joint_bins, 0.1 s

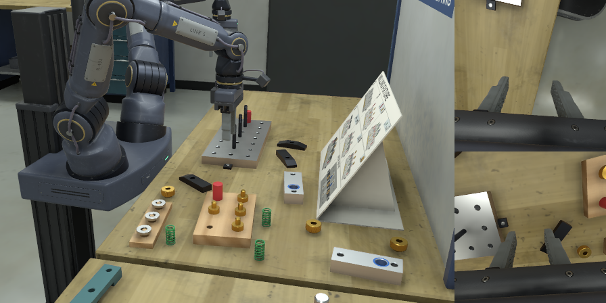R joints -3 26 30 103 -32 69 47, 410 -86 132, 0 0 -100, 0 -100 0, 40. L joints -48 -34 -50 101 -46 100 -87, 241 459 223, -1 0 -100, -99 -15 1, 61. Torso joints 448. Base. Camera 695 -1230 559, -23 90 -38, 97 25 1

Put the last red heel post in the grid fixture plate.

142 121 126 130 129 126 111 92 128 128 128 128 128 128 128 141 128 128 128 128
